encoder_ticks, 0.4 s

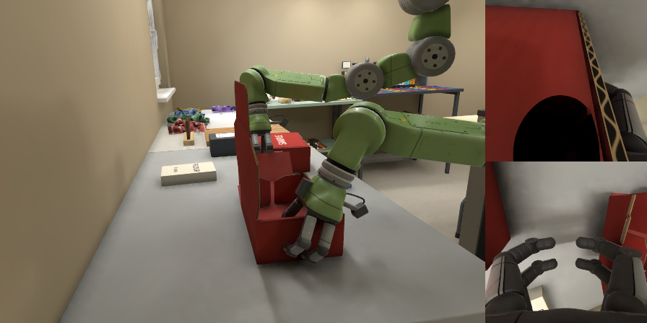R joints 18 -8 67 39 151 129 30, 507 -261 60, 0 30 -95, 3 95 30, 27, tips 19 -22 131, 18 22 131, -18 22 130, -18 -22 131. L joints -8 -26 47 78 20 -84 -56, 525 151 15, 48 1 -88, -1 100 0, 4, tips 19 13 131, 18 -7 130, -18 -8 130, -18 13 130. Torso joints 728. Base. Camera 666 675 346, -11 -96 -28, -99 12 -4
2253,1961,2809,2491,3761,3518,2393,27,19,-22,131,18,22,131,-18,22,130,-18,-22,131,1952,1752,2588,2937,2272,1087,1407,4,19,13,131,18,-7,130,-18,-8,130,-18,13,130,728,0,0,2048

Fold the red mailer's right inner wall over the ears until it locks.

2222,1965,2725,2523,3897,3453,2463,40,19,-27,131,18,28,131,-18,27,131,-18,-27,131,1952,1747,2570,2940,2255,1127,1397,0,19,-1,121,18,11,116,-18,11,116,-18,-7,117,727,0,0,2048
